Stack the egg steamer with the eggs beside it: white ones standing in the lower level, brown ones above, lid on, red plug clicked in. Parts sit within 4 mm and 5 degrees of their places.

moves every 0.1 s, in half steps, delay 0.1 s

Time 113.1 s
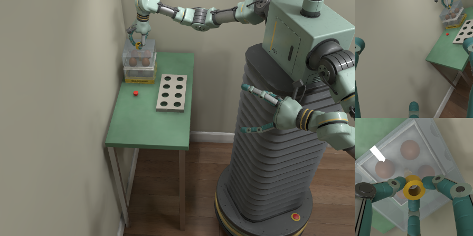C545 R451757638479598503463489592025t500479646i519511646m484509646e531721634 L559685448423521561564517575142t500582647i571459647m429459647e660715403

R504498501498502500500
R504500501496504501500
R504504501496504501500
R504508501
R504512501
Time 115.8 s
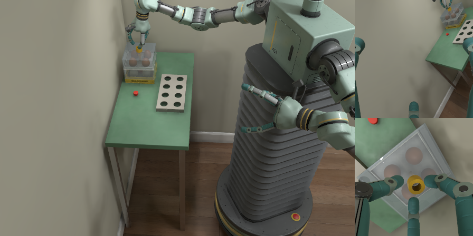C545 R451752631479598502466491593035t500475647i522513647m478512646e530720633 L559685448423521561564517575142t500582647i571459647m429459647e660715403

R490534379500506498500
R490548381500506498500e476536423
R491560387500506498500
R493572395500504498500
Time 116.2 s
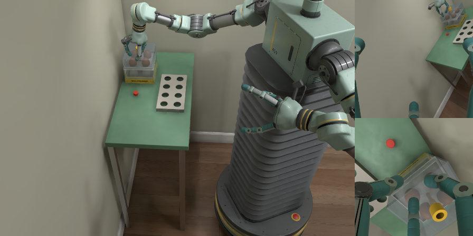C545 R449757611481598503469491594035t500475647i522513647m478512646e526724624 L559685448423521561564517575142t500582647i571459647m429459647e660715403

R494588414500504498500
R497604435500504498500
R499618459500504498500
R501620480500504498500
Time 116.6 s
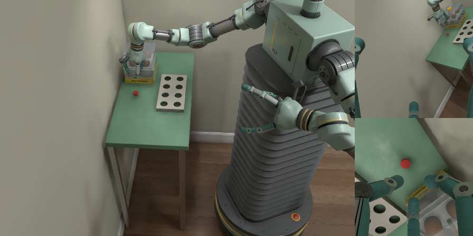C545 R448773596483598504471491595035t500474647i522513647m478512646e525730612 L559685447423521561564517575142t500582647i571459647m429459647e660715403

R503606496500504500500
R504582501
R502548502
R502520502
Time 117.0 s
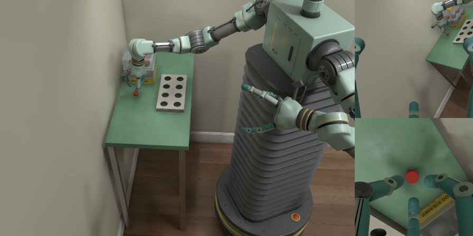C545 R448791595483599504473491596035t500474647i522513647m478512646e526735608 L559685448423521561564517575142t500582647i571459647m429459647e660715403

hold
hold
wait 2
R502498500
R502508500
